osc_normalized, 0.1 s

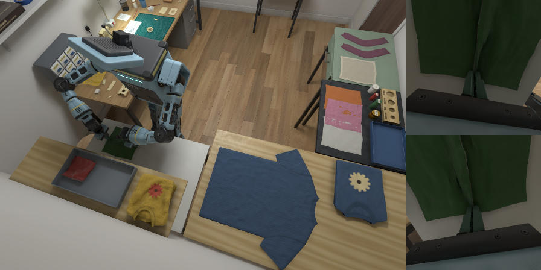R 395 -241 14, -1 6 -100, 99 10 0, 3. L 366 -5 14, 1 -6 -100, -100 -10 0, 2. Base. Camera 686 805 1382, -39 -24 -89, -41 91 -7

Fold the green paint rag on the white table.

[0.000, 0.000, 0.025, 0.000, 0.000, 0.000, 0.98, 0.000, 0.000, 0.025, 0.000, 0.000, 0.000, 0.96, 0.000, 0.000, 0.000]
